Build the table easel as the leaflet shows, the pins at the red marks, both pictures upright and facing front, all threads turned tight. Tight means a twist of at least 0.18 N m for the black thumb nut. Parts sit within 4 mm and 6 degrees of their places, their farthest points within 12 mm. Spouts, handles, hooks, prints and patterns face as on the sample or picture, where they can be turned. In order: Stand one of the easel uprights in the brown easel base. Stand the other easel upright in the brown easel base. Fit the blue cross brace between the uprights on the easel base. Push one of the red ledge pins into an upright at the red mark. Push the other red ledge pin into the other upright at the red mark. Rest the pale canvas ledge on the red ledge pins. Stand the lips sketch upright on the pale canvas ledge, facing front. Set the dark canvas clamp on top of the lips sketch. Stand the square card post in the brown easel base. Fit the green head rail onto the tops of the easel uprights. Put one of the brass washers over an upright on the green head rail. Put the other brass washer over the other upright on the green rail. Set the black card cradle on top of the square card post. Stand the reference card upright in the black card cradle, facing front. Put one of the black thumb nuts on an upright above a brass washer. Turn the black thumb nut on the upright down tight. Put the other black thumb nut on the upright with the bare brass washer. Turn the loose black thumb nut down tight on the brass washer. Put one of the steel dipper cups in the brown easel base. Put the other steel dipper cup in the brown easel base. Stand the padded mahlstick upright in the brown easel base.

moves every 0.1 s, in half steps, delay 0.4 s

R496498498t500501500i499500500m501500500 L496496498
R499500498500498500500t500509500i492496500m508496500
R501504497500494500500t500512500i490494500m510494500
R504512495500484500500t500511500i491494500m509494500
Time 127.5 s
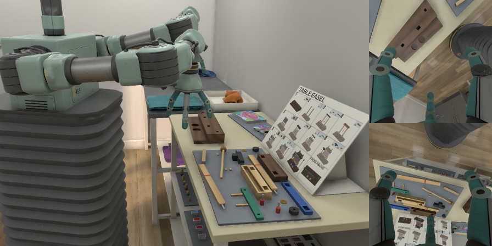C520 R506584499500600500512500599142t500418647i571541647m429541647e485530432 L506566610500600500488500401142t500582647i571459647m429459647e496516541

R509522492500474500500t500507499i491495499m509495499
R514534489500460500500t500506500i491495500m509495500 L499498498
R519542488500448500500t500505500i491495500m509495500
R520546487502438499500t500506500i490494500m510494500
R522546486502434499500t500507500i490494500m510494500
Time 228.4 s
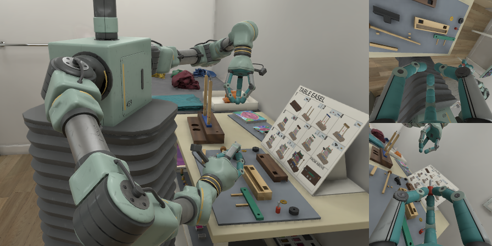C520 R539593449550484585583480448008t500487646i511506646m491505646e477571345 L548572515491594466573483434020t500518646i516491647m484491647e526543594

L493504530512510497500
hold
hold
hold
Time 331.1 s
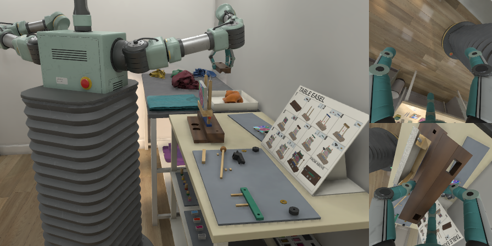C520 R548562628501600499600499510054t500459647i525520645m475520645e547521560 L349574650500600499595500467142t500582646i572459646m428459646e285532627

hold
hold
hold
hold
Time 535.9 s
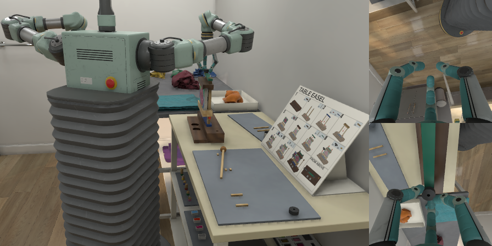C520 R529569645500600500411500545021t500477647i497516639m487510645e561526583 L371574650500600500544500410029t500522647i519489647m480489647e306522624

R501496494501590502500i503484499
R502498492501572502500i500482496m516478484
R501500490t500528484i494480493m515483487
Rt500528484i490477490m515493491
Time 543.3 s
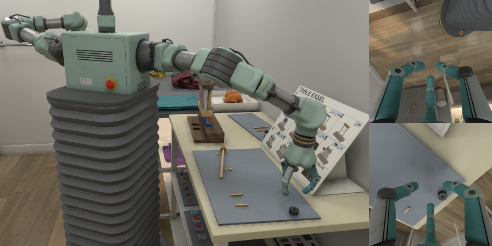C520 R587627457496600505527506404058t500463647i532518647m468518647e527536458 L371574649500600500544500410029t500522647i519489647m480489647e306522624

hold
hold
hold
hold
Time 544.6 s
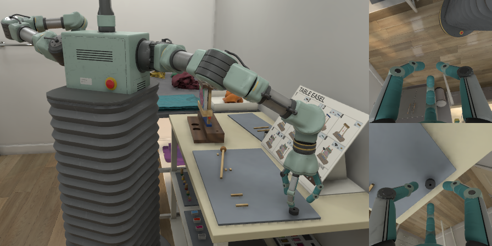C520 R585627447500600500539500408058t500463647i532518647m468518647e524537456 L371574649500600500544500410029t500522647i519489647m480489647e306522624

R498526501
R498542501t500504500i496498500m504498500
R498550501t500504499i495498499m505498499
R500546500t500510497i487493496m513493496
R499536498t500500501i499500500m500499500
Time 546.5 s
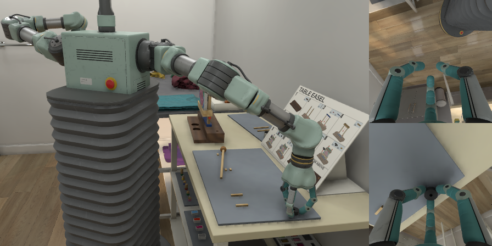C520 R585638448500600500539500408026t500480647i519511647m482511647e525544457 L371574649500600500544500410029t500522647i519489647m480489647e306522624

hold
R500486500
R501470502
R503440508
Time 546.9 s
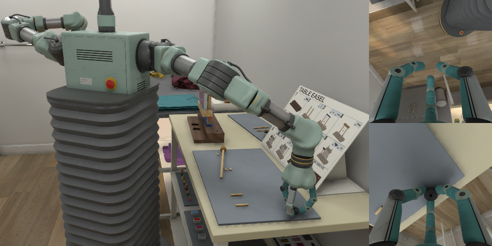C520 R585638448500600500539500408023t500481645i518510646m483510645e525544457 L371574649500600500544500410029t500522647i519489647m480489647e306522624

R502418522498500501500e493438497
R511414562496500500500e502432503
R520426606494498499500
R531446639505494492500
R539456651518488484500
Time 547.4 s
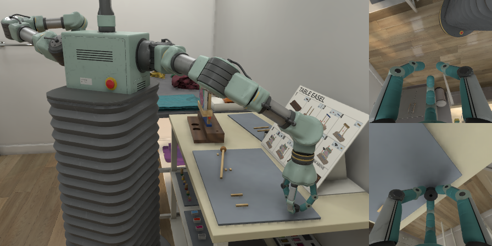C520 R586634448500600500539500408023t500481645i518510646m483510645e525541457 L371574649500600500544500410029t500522647i519489647m480489647e306522624

R542458651530484476500e491514494
R542456649538484471500e483530487
R538450646542486469500e481542486
R537446645542488469500e486544490
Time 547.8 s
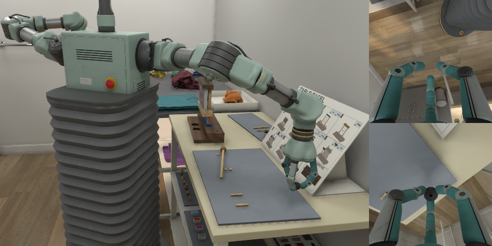C520 R589622461501600498540498408023t500481645i518510646m483510645e527531458 L371574649500600500544500410029t500522647i519489647m480489647e306522624

R533438645543492470500
R530434644543494470500
R526428642546498471500
R524422639546500471500e498560501
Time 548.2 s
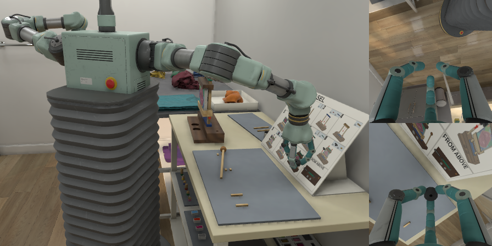C520 R597616487515598516548507413023t500481645i518510646m483510645e525533457 L371574649500600500544500410029t500522647i519489647m480489647e306522624

R522418635547506473500
R520412632546510475500
R517406631547514477500
R513404629548520482500i487494493m511493495e522552519
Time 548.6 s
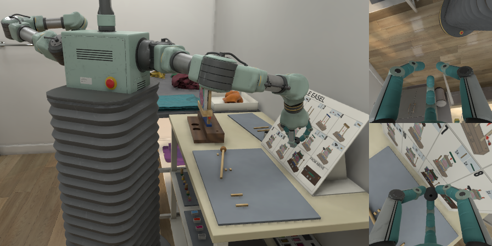C520 R603605511529587539554518418023t500481645i518510646m483510645e524540457 L371574649500600500544500410029t500522647i519489647m480489647e306522624

R509400629548526486500e533556529
R503398628547532492500e547552541
R494400632544538503500e566544555
R483406634538544516500e587524570
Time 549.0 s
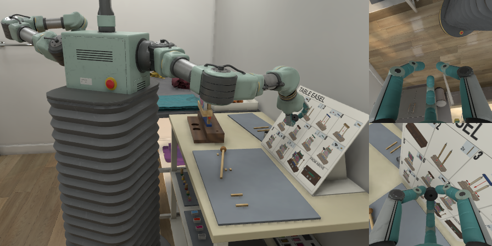C520 R607591533543570557554531421023t500481645i517510646m483510645e526549458 L371574649500600500544500410029t500522647i519489647m480489647e306522624

R463420635528544532500e609490590
R441436635516540544500i489493494e623452611
R415456627498528553500e622428617
R395474619484514557500e614420631
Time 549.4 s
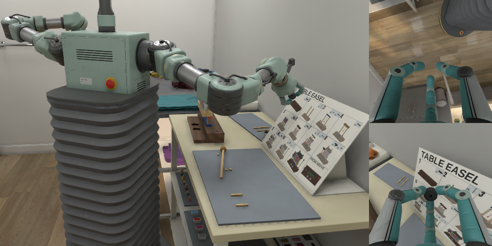C520 R609575555557551564544547423023t500481645i516510645m482509646e533557463 L371574649500600500544500410029t500522647i519489647m480489647e306522624

R378486603472496556500e599426636
R366494592462480552500
R359492580456464547500
R355490573453452542500
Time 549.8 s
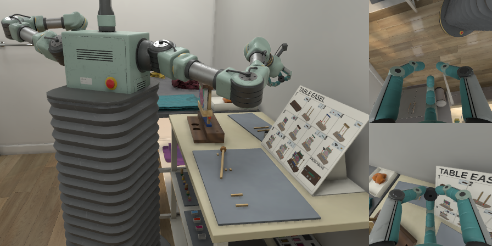C520 R602564577560556557515562423023t500481645i516510645m482509646e551553479 L371574650500600500544500410029t500522647i519489647m480489647e306522624

R351486564450440534500
R347484557448428526500e534448658
R349482549444416517500e522442666
R353480544446406508500i489492494m513494494e508436670
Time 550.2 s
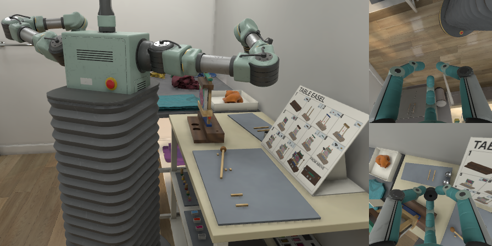C520 R581563594536580548503550414023t500481645i517510645m482509646e566542500 L371574649500600500544500410029t500522647i519489647m480489647e306522624

R368480539451406501500e494432662
R387484534458412494500e484442650
R416490525470430490500e480452614
R444494517481450493500
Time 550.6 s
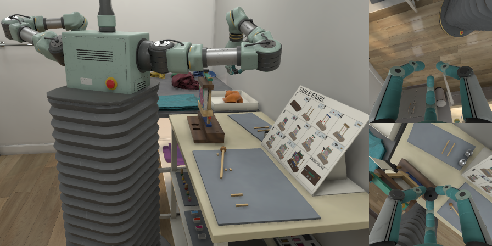C520 R556562604506595530530526408023t500481645i517510645m482509646e573533525 L371574650500600500544500410029t500522647i519489647m480489647e306522624

R469496508491472496500
hold
hold
hold
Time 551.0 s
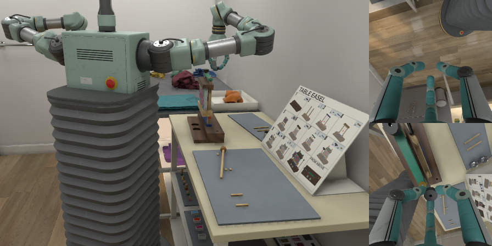C520 R537560610499600505572504430023t500481646i517509645m483510646e572523550 L371574650500600500544500410029t500522647i519489647m480489647e306522624

hold
hold
hold
hold
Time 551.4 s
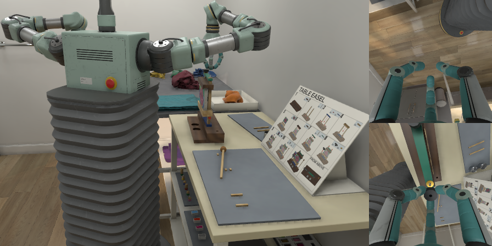C520 R533559611500600500580500440023t500481646i517509645m483510646e570521555 L371574649500600500544500410029t500522647i519489647m480489647e306522624

hold
R501498494
hold
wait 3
R499500498500482500500
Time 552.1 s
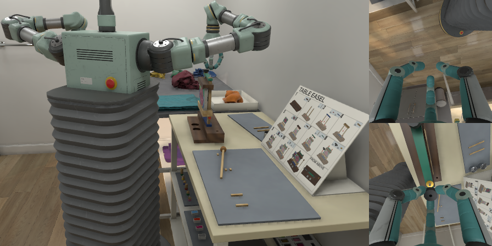C520 R533560611500600500580500440023t500481646i517509645m483510646e571521555 L371574650500600500544500410029t500522647i519489647m480489647e306522624

R498506497500464500500
R496510498500444500500
R496514498500432500500
R496514498500426500500i488494494m511493495
R496516498500424500500
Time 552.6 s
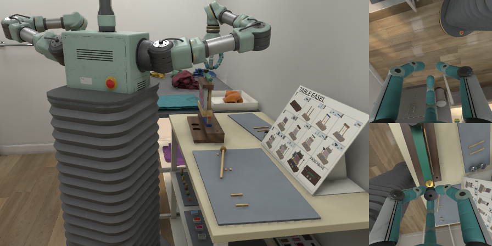C520 R533560611500600500580500441023t500481646i517509645m483510646e571521555 L371574650500600500544500410029t500522647i519489647m480489647e306522624

R498514497500428500500
R499514498500434500500
R499512498500454500500
R499512498500472500500
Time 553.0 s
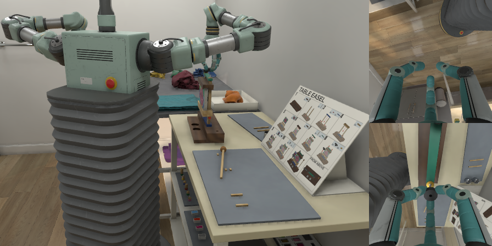C520 R533562611500600500596500471023t500481645i517510645m483510646e571521554 L371574650500600500544500410029t500522647i519489647m480489647e306522624

R499514498
R501516497
R500516496
R501514497
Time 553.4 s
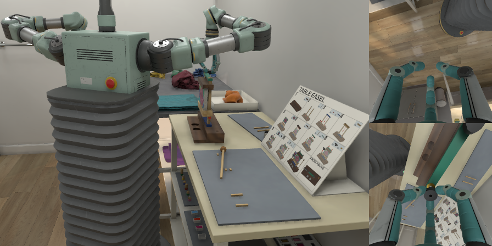C520 R532565611500600500600500509023t500481645i517510645m482509646e571521554 L371574650500600500544500410029t500522647i519489647m480489647e306522624

R499510498
hold
Ri489493495m513494495
hold
